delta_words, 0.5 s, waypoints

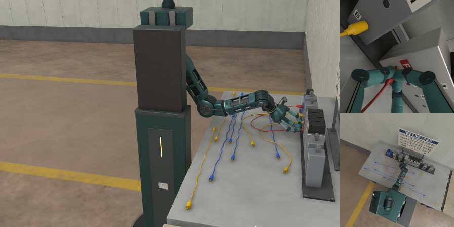R 581 809 1622, 81 53 -26, -2 -42 -91, 1, tips 0 -12 151, 0 0 146, -12 7 151. Base. Camera 874, -1 40 91, 100 4 0

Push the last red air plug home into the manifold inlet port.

R away 1 tipaway 0 open 12t500493500i509505502m494503500 B500500500
